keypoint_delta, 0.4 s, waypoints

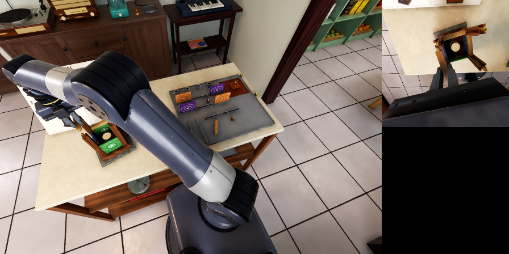R -419 511 351, 2 100 -3, 83 0 55, 13. Base. Camera 757, 0 84 55, 100 0 0

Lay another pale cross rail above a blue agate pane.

R501518499509499508488499494 B500500500
